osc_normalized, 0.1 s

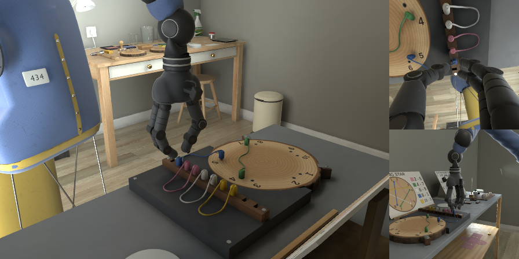R 596 -52 63, 0 -4 -100, -53 -85 3, 18, tips 0 -21 177, 15 20 178, -15 19 178. Camera 958 -666 397, -43 82 -38, 89 46 -1

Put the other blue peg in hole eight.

[-0.004, -0.001, -0.022, 0.000, 0.000, 0.000, 0.76, 0.000, 0.000, 0.000, 0.000, 0.000, 0.000, 0.000, 0.000, 0.000]
